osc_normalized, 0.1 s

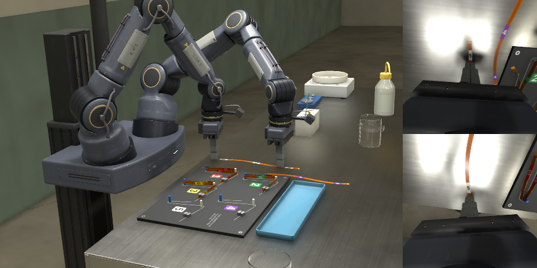R 318 59 863, 0 0 -100, 24 -97 0, 0. L 536 57 863, 0 0 -100, -1 -100 0, 0. Base. Camera 1001 -1479 1454, -41 86 -29, 91 41 -4

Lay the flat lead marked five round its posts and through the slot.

[-0.006, -0.019, 0.049, -0.002, 0.002, 0.013, 1.00, -0.005, -0.010, 0.049, 0.002, -0.005, 0.014, 1.00, 0.000, 0.000, 0.000]
